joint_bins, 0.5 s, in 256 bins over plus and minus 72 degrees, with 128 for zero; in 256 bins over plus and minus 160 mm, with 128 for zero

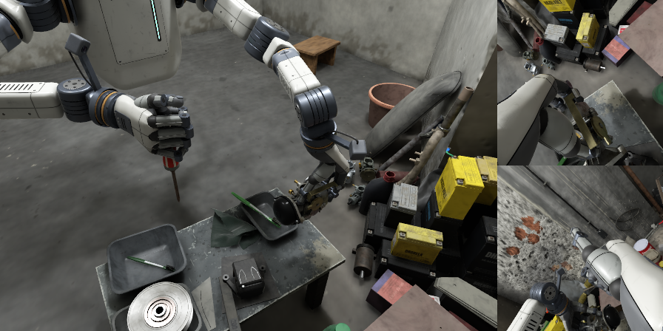R joints 58 60 -77 124 159 28 1, 486 -33 654, 31 95 -6, 95 -31 -4, 0, tips 65 95 80, 22 46 73, 5 45 75, -12 43 75, -30 54 78. L joints 69 11 -63 37 45 -91 108, 577 169 421, -2 -36 -93, -6 -93 36, 70, tips 15 -2 125, 20 -83 126, 4 -92 126, -13 -82 122, -27 -82 109. Torso joints 157. Camera 901 -217 916, -64 42 -64, 56 83 -2

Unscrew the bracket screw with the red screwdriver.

131 122 126 131 133 147 123 0 128 128 128 128 128 128 128 128 128 128 128 128 128 128 128 115 144 139 160 135 128 142 148 128 128 128 128 128 128 128 128 128 128 128 128 128 128 128 128
